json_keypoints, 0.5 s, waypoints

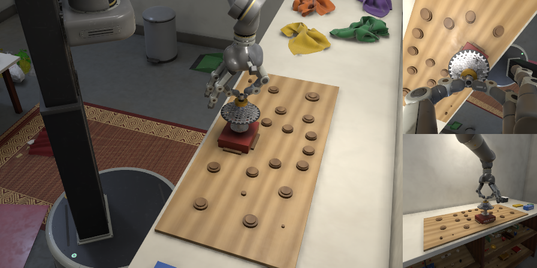R 433 -262 187, 0 0 -100, -99 12 0, 12, tips 0 -22 159, 30 95 176, 0 14 161, -30 95 176. Base. Camera 23 -1267 924, 21 74 -64, 96 -28 -1
{"arm": {"points": [433.4, -261.5, 307.4, 448.8, -263.6, 187.3, 416.9, -259.7, 187.5], "thumb": [0.0, -21.6, 158.6], "index": [30.3, 95.3, 175.7], "middle": [0.0, 13.9, 160.6], "ring": [-30.3, 94.9, 176.0]}, "base": [0.0, 0.0, 0.000]}

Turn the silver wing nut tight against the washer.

{"arm": {"points": [433.5, -260.8, 306.4, 461.9, -264.9, 186.3, 404.2, -256.6, 186.5], "thumb": [0.0, -37.2, 159.6], "index": [30.3, 110.3, 167.7], "middle": [0.0, 33.2, 159.4], "ring": [-30.3, 109.1, 168.3]}}
